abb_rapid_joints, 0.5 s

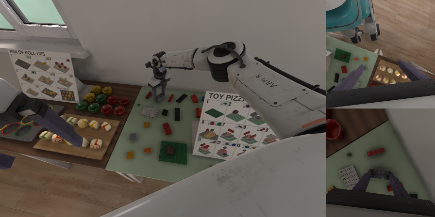R joints 91 12 -122 42 -65 65 3, 645 -179 32, 9 3 -100, 38 -93 1, 62. L joints 120 54 -90 127 -62 98 -105, 315 200 284, 0 0 -100, 0 100 0, 128. Torso joints 308. Base. Head -20 50. Camera 143 -26 533, 60 -22 -77, -34 -94 0
T_ROB_R: MoveAbsJ [90.6,12.0,-122.2,41.6,-65.2,64.6,3.0], vmax, fine, tool0;
T_ROB_R: g_MoveTo 62.4;
T_ROB_L: MoveAbsJ [119.7,54.2,-90.3,127.3,-61.6,98.0,-104.9], vmax, fine, tool0;
T_ROB_L: g_MoveTo 128.0;
Set_torso [308.4];
Set_base [0.0,0.0,0.0];
Set_head [-19.9,49.9];

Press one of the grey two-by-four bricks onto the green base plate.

T_ROB_R: MoveAbsJ [103.0,23.7,-126.5,81.2,-73.0,57.1,14.9], vmax, fine, tool0;
T_ROB_R: g_MoveTo 50.8;
Set_base [-0.2,0.0,0.0];
